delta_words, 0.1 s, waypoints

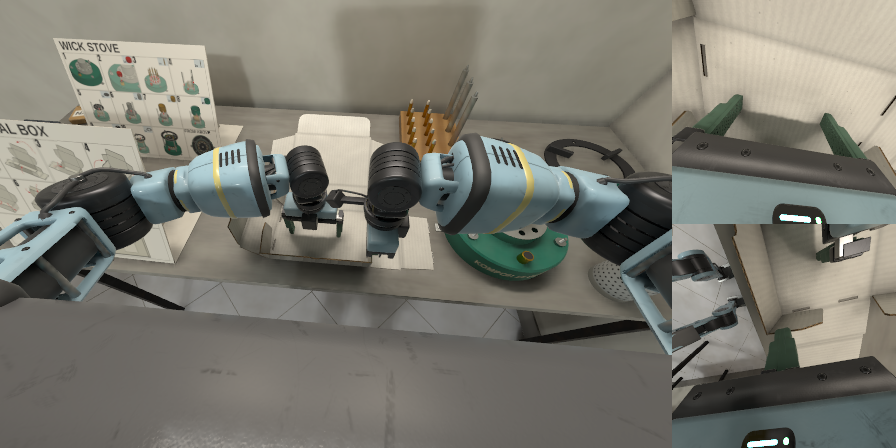R 79 446 221, 0 100 -2, 9 2 100, 0. L -53 519 310, 0 100 1, 100 0 -9, 109. Base. Head 5 58. Camera 534, 0 85 53, 100 0 0

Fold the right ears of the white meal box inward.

R right 2 down 13 away 27 tipaway 0 open 1 L left 2 down 9 near 1 tipaway 0 open 1 B500500500 E501499
